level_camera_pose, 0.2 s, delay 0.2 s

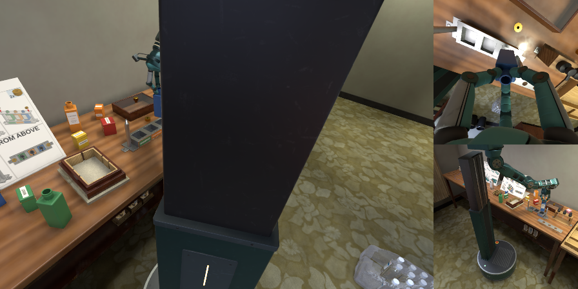R -189 439 911, 1 100 0, 61 -1 79, 18, tips 0 -17 152, 15 9 152, -15 9 152. Base. Camera 634, 7 61 79, 99 -12 0
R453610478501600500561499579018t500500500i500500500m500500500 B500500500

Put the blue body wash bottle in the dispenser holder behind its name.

R454615478500600499587500550003t500508497i490494495m510494495
